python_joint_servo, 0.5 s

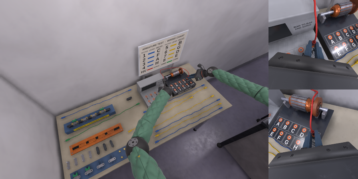R joints 45 43 -56 56 100 -38 -53, 980 -475 881, 56 44 -70, 62 -79 0, 11. L joints 56 5 -81 57 31 -35 38, 966 -195 879, 60 -38 -70, -53 -85 1, 11. Torso joints 928. Base. Camera 412 286 1867, 54 -19 -82, -38 -92 -4
right.servo_j([0.791, 0.750, -0.980, 0.972, 1.749, -0.657, -0.930])
right.gripper.move(0.011)
left.servo_j([0.970, 0.089, -1.422, 0.996, 0.546, -0.610, 0.663])
left.gripper.move(0.011)
torso.move(0.928)
base.move(0.000, 0.000, 0.000)

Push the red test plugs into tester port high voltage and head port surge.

right.servo_j([0.787, 0.707, -0.968, 0.893, 1.780, -0.665, -1.001])
right.gripper.move(0.000)
left.servo_j([0.957, 0.056, -1.428, 0.917, 0.565, -0.570, 0.633])
left.gripper.move(0.000)
torso.move(0.927)
